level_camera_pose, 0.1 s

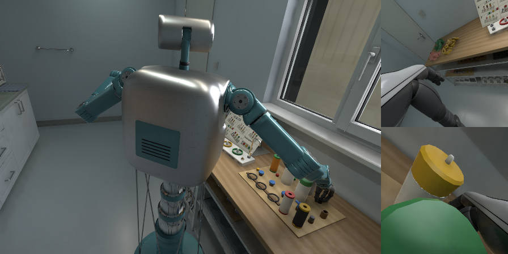R 732 715 755, 0 100 0, 97 0 23, 23, tips 15 26 125, 24 63 126, 7 64 126. L -345 460 1242, 0 100 0, -39 0 -92, 96, tips 15 12 123, 21 -106 124, 4 -106 125. Base. Camera 741, 4 43 90, 100 -8 0
R683679439500600500597500523023t500500500i500500500m500500500 L414615561500600500461500408096t500500500i500500500m500500500 B500500500

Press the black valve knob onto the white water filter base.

R683679439500600500597500523007t501512497i499495498m500495498
